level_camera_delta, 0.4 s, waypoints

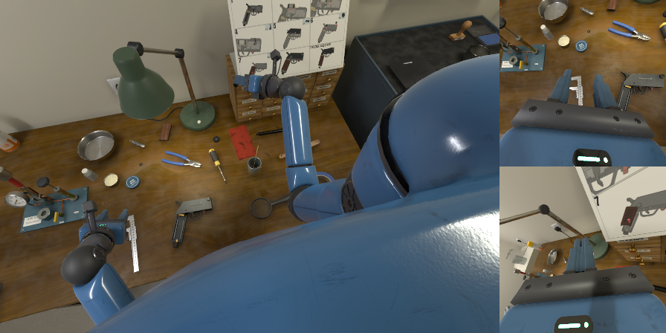R -36 568 624, -70 38 60, 70 51 49, 2. L -395 667 180, -27 71 65, 96 25 11, 42. Base. Head -29 63. Camera 872, 0 89 46, 100 0 0

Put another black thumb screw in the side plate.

R384454439500472532498 L500500500 B500500500 E500500
